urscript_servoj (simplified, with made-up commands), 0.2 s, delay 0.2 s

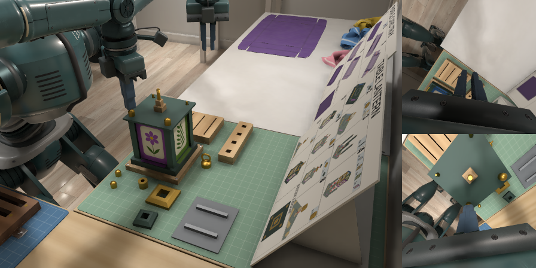R joints 131 24 -103 112 -53 82 22, 332 -43 181, 0 0 -100, 86 -51 0, 0. L joints 135 61 -110 111 117 -101 -16, 381 283 201, 0 0 -100, 91 42 0, 11. Torso joints 257. Base. Camera 761 -589 563, -35 74 -57, 91 41 -3
right: servoj([2.2942, 0.4141, -1.7936, 1.9574, -0.9208, 1.4306, 0.3890])
right: rq_move(255)
left: servoj([2.3558, 1.0586, -1.9257, 1.9292, 2.0375, -1.7643, -0.2864])
left: rq_move(229)
set_torso([0.257])
set_base([0.000, 0.000, 0.0000])

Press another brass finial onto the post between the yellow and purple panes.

right: servoj([2.2863, 0.4088, -1.8279, 1.9792, -0.9397, 1.3878, 0.3924])
left: servoj([2.3548, 1.0555, -1.9258, 1.9242, 2.0381, -1.7650, -0.2885])
set_torso([0.256])
